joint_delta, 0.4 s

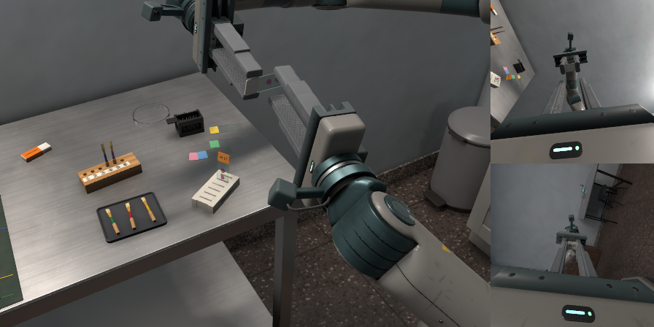R joints 63 67 -53 84 158 -75 7, 604 -329 326, 7 99 -13, 8 -13 -99, 26. L joints 56 1 -52 85 -66 41 -151, 570 -298 319, -15 -98 12, -8 13 99, 38. Torso joints 663. Camera 889 207 678, -35 -69 -64, -88 47 -2

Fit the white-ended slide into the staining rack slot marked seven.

R500500500500500500500498 L502493494502492490507500
